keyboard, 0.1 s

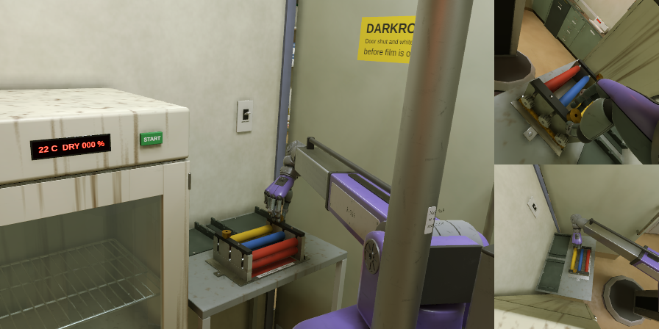R 134 539 1328, -1 100 -1, -62 -1 -79, 25, tips 15 27 122, 24 68 123, 6 66 123, -8 31 78, -18 33 70. Base. Camera 652, 1 26 96, 100 -5 0

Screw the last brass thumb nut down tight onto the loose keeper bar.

> x2
